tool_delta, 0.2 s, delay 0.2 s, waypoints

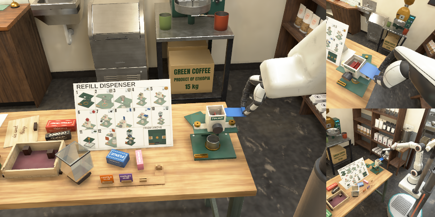R 310 724 943, -33 94 -2, -12 -3 99, 11, tips 27 44 176, 22 88 178, 9 64 89, -15 61 79, -31 59 72. Base. Camera 940, -2 61 80, 100 3 0

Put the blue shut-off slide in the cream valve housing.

R499500501500500495489t500533488i505468487m500499500r500500500l501499501 B500500499
